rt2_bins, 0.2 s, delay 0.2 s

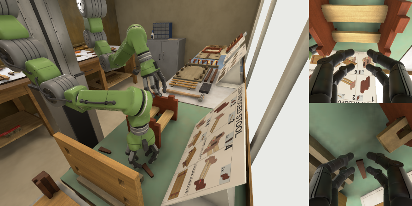R 561 -143 33, 0 -1 -100, 61 79 -1, 26, tips 18 -21 147, 18 21 147, -18 21 147, -18 -21 147. L 512 89 195, 40 -5 -91, 1 100 -5, 25, tips 18 20 147, 18 -21 146, -18 -21 146, -18 21 146. Base. Camera 774 -409 485, -43 74 -52, 88 48 -4

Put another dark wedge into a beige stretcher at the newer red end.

0 128 128 125 128 128 128 203 128 128 128 128 128 128 128 128 128 128 128 128 128 128 128 128 128 128 203 128 128 128 128 128 128 128 128 128 128 128 128 128 128 128
